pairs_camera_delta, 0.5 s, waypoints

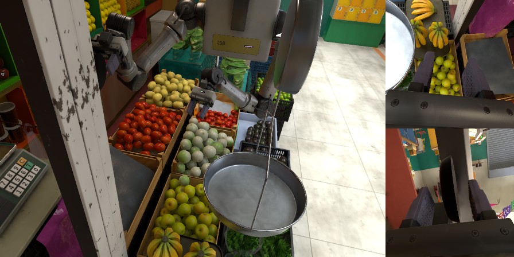R -272 -181 797, -22 86 -46, 97 17 -15, 54. L 13 -62 1109, -39 90 -18, -88 -32 35, 45. Base. Camera 1911, 5 -80 -59

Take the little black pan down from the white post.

R: position x=-1 y=+4 z=-3 rotation rx=-0.2 ry=-0.2 rz=+0.2 grip=-53 | L: position x=+0 y=+0 z=+0 | base forward=+0 left=+0 turn_left=+0.0
